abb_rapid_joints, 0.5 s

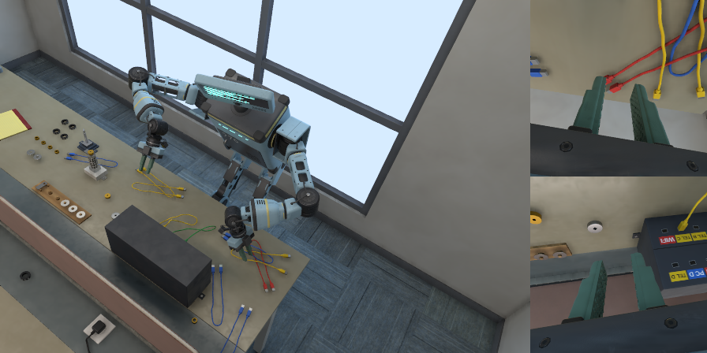R joints 142 64 -117 134 55 -59 69, 506 -247 194, 63 13 -77, -21 98 0, 27. L joints 115 49 -96 98 67 -101 134, 537 370 111, 3 46 -89, -100 8 0, 27. Torso joints 380. Base. Camera 1346 789 1568, -62 -31 -72, -55 82 12
T_ROB_R: MoveAbsJ [141.5,64.3,-117.2,133.6,54.9,-59.0,69.1], vmax, fine, tool0;
T_ROB_R: g_MoveTo 26.7;
T_ROB_L: MoveAbsJ [115.4,49.2,-96.3,97.9,67.0,-101.0,134.2], vmax, fine, tool0;
T_ROB_L: g_MoveTo 26.8;
Set_torso [380.1];
Set_base [0.0,0.0,0.0];

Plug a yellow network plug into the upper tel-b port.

T_ROB_R: MoveAbsJ [141.5,64.3,-117.2,133.6,54.8,-59.0,69.1], vmax, fine, tool0;
T_ROB_L: MoveAbsJ [113.1,51.9,-94.2,94.4,69.8,-100.9,140.3], vmax, fine, tool0;
Set_base [0.1,0.0,0.0];
